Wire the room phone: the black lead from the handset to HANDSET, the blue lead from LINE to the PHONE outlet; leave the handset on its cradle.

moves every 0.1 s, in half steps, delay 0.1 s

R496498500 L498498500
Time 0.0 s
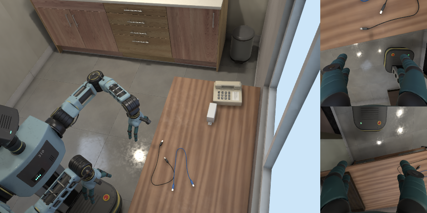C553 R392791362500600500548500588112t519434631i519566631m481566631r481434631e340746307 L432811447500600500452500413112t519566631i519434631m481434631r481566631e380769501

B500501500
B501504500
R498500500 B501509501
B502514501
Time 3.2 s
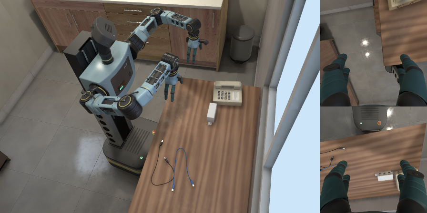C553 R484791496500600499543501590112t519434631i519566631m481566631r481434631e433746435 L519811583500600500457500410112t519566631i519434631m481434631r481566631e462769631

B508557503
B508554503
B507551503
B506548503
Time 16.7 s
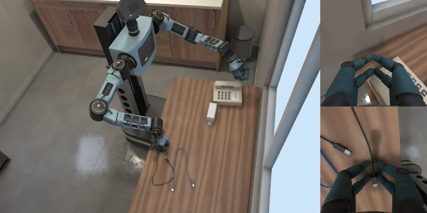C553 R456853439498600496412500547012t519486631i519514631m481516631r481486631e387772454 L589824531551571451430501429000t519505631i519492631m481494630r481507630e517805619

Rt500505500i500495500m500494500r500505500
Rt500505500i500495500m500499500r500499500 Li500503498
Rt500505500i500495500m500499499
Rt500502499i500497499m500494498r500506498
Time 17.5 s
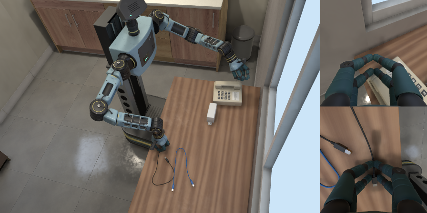C553 R457853439498600496412500547000t519495630i519506631m481513631r481490631e387772454 L589824531551571451430501429000t519505630i519492630m481494630r481507630e517805619

R499452501
R497442503m500464476 L499498504
R499450504
R500466503
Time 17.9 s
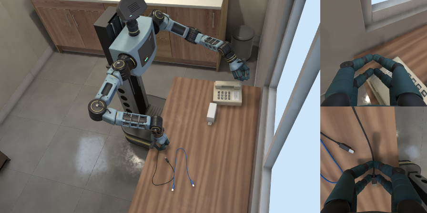C553 R457848439498600496412500548000t519495629i519505630m481512631r481490631e385771455 L589824531551571451430501429000t519505630i519492630m481494630r481507630e518805619

hold
R499492501
hold
hold
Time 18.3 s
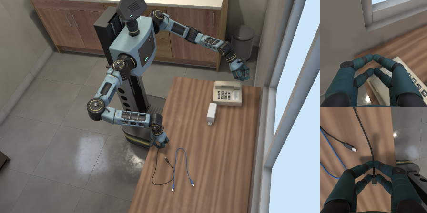C553 R457844439498600496412500548000t519495629i519505630m481512631r481490631e384771455 L589824531551571451430501429000t519505630i519492630m481494630r481507630e518805619

hold
R506494514500504500500
R514490526501510501500
R530486551503518500500 L499502501
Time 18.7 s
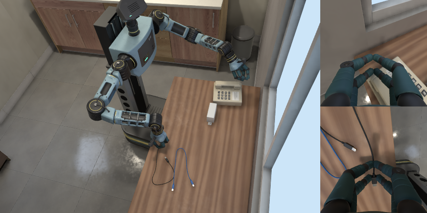C553 R457844440498600496413500548000t519495629i519505630m481512631r481490631e384771455 L589824531551571451430501429000t519505630i519492630m481494630r481507630e518805619

R545484573503528500500 L497508503
R559486596504536498500 L497516503
R570488614506540500500 L497524503
R575492626507544498500 L500532503499502501500
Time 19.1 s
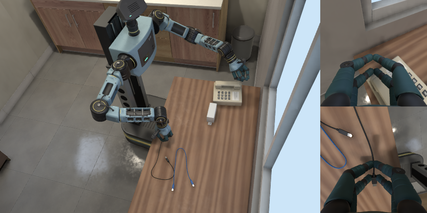C553 R464842451497600498421499561000t519495629i519505630m481512631r481490631e389771453 L589826531551571451430501429000t519505630i519492630m481494630r481507630e517806619

R578496632507546498500e599494479 L499536501
R580498636507548498500e610492483 L497534503
R581500637507548498500 L497528503500500500500
R581500637507548495500 L499524504e500504503
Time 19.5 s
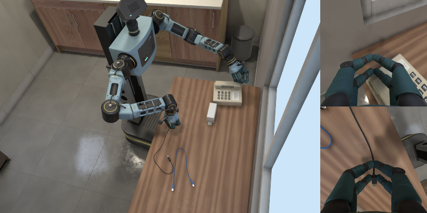C553 R477841471498600501438498578000t519495629i519505630m481512631r481490631e403770450 L589831531550571450429500429000t519505630i519492630m481494630r481507630e516807619

R583500636507548495500 L500520503
R583498636507546495500 L499518501
R583498636507546495500 L499518501
R581500634507546495500e628502537 L497520503
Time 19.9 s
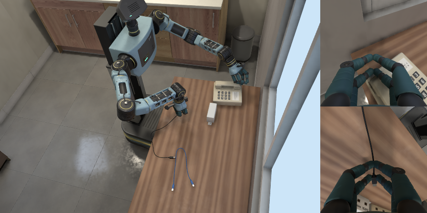C553 R489841492500600504460496591000t519496629i519505630m481512631r481490631e423770451 L589834531550571450430500429000t519505630i519492630m481493630r481506629e516808620

R582500633507546495500 L497524503
R584500634505546494500 L499524504
R585500633505546494500 L499526504
R585504633505546494500 Lm500505498r500501501
